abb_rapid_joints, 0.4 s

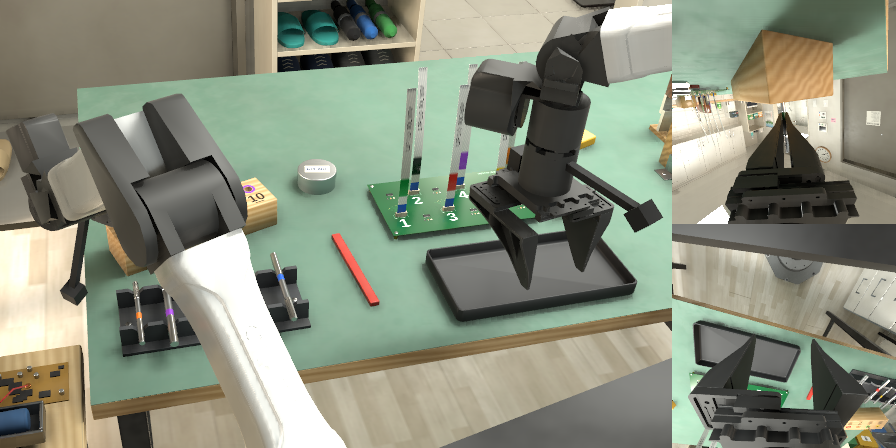R joints 41 17 94 70 88 40, 272 -72 135, -4 1 -100, -2 100 1, 75. L joints -12 49 81 -2 33 -33, 644 294 73, 59 -73 -34, 77 63 0, 5. Camera -244 478 721, 71 -37 -60, -43 -90 5
T_ROB_R: MoveAbsJ [40.9,17.5,94.2,69.6,88.2,39.9], vmax, fine, tool0;
T_ROB_R: g_MoveTo 75.0;
T_ROB_L: MoveAbsJ [-12.2,49.5,81.1,-2.2,32.9,-33.5], vmax, fine, tool0;
T_ROB_L: g_MoveTo 4.8;

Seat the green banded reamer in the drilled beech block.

T_ROB_L: MoveAbsJ [-11.7,50.8,79.1,2.0,34.6,-36.6], vmax, fine, tool0;
T_ROB_L: g_MoveTo 3.8;
